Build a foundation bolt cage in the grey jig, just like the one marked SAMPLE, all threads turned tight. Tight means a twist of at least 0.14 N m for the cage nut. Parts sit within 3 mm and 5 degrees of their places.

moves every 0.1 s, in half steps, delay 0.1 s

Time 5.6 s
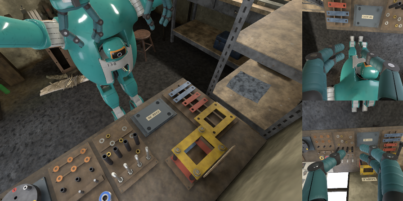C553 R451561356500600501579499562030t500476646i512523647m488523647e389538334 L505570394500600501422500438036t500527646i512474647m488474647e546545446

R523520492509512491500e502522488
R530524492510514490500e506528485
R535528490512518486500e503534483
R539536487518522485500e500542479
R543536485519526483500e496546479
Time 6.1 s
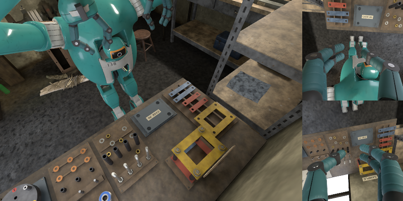C553 R458567354510599509585487551030t500476646i512523647m488523647e389545331 L506570394500600501422500438036t500527646i512474647m488474647e546545446

R546540480521530482500e497554477
R548540479524534481500e491558479
R549544474527536481500e488564480
R549546470528538479500e485568482
R547546465531542478500e482572483
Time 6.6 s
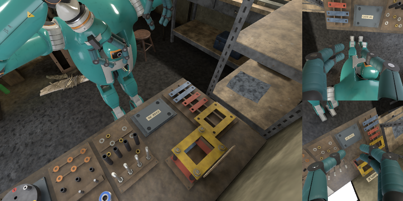C553 R471578349531592524591464519030t500476646i512523647m488523647e388559325 L505570394500600501421500438036t500527646i512474647m488474647e546545446

R546546459532544479500e477574487
R542548453534546480500e475576491
R535544449535548478500e468576496
R529548443537548479500e463580500
R522546437535548478500e460578505
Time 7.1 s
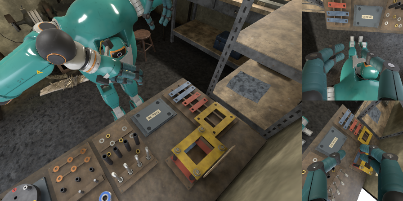C553 R484590337560574531580449467030t500476646i512523647m488523647e382580322 L505570394500600501421500438036t500527646i512474647m488474647e546545446

R513546432535550478500e457574511
R503550429537550479500e454572513
R493548427534548480500e453568519
R482548426533546482500e451564523
R475544426531546481500e450558527
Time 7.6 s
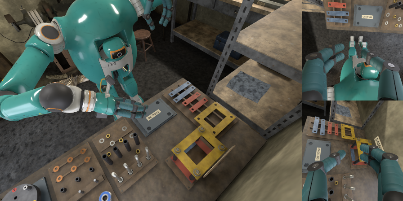C553 R487603318584551518543457421030t500476646i512523647m488523647e371600325 L506570394500600501422500438036t500527646i512474647m488474647e546546446

R468550427530544480500e449554529
R461542430527542481500e450546532
R454542435523540483500e453542531
R450538442520536484500
R448538446519532483500
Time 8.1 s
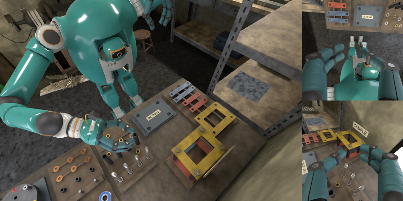C553 R478614298594533493500478403030t500476646i512523647m488523647e358614333 L505569394500600501421500438036t500527646i512474647m488474647e546545446

R448530450516530484500
R449530460514526487500
R452524466510522490500
R458522472508520490500
R465516476507516492500
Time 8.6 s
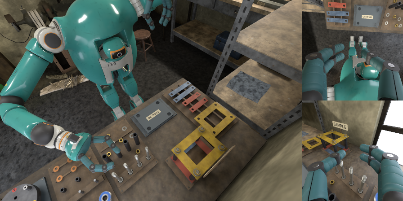C553 R464623285593523472473494404030t500476646i512523647m488523647e347620341 L505570394500600501421500438036t500527646i512474647m488474647e546545446

R473512483506512494500
R479508488503508495500
R488506493502504497500
hold
hold
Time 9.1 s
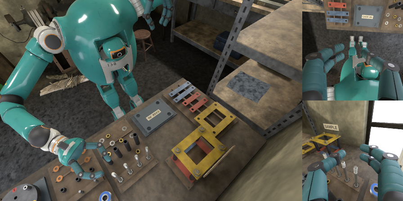C553 R457626281591519464463500407030t500476646i512523647m488523647e343622345 L505570394500600501422500438036t500527646i512474647m488474647e546545446

hold
R500516500
R501532498
R503552495
R504564493
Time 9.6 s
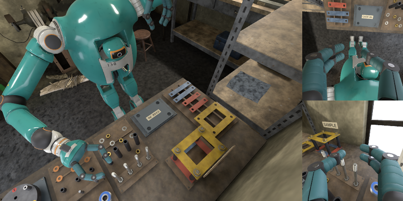C553 R457630280591519464463500407030t500476646i512523647m488523647e344624345 L505570394500600501422500438036t500527646i512474647m488474647e546545446

R505562496
R505548496t500504500i500496500m500496500
R504536497t500505500i500495500m500495500
R504530497t500505500i500495500m500495500
R503518499i500498500m500498500
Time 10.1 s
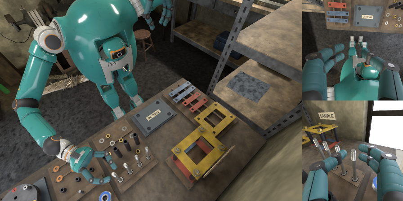C553 R458644279591519464463500407023t500480646i512520647m488520647e349635350 L505570394500600501421500438036t500527646i512474647m488474647e546545446

Rt500506498i500496499m500496499
Rt500502500i500499500m500499500
Rt500499500i500499500m500499500
Rt500502501i500497501m500497501
Rt500504500i500496500m500496500
Ri500495500m500495500
